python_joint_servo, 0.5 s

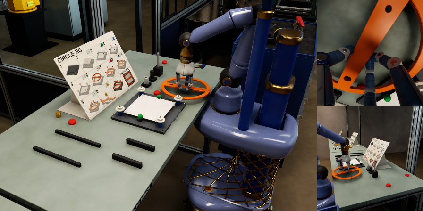R joints 6 -20 28 139 11 60 -83, 262 110 31, 0 0 -100, -15 99 0, 19, tips 0 -42 146, 6 2 146, -4 2 146. Torso joints 377. Base. Camera -186 1346 747, 37 -77 -53, -90 -43 0
arm.servo_j([0.103, -0.353, 0.485, 2.420, 0.189, 1.045, -1.457])
arm.gripper.move(0.019)
arm.move_thumb(0.000, -0.042, 0.146)
arm.move_index(0.006, 0.002, 0.146)
arm.move_middle(-0.004, 0.002, 0.146)
torso.move(0.377)
base.move(0.000, 0.000, 0.000)

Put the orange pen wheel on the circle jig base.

arm.servo_j([0.139, -0.381, 0.499, 2.271, 0.149, 1.235, -1.439])
arm.gripper.move(0.036)
arm.move_thumb(0.000, -0.011, 0.135)
arm.move_index(-0.028, -0.016, 0.114)
arm.move_middle(0.031, -0.017, 0.112)
